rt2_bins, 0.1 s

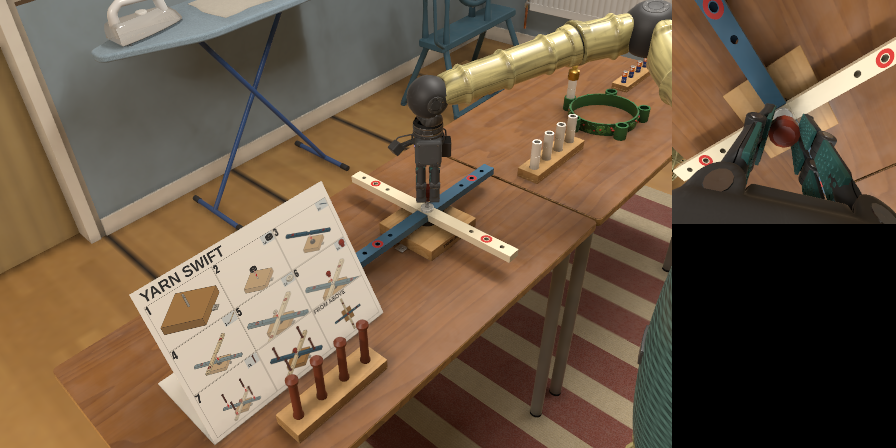R 688 -357 117, 1 -1 -100, 41 -91 1, 33. Base. Camera 238 751 959, 42 -67 -61, -88 -48 -9

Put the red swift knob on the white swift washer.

0 128 128 126 128 129 128 255 128 128 128
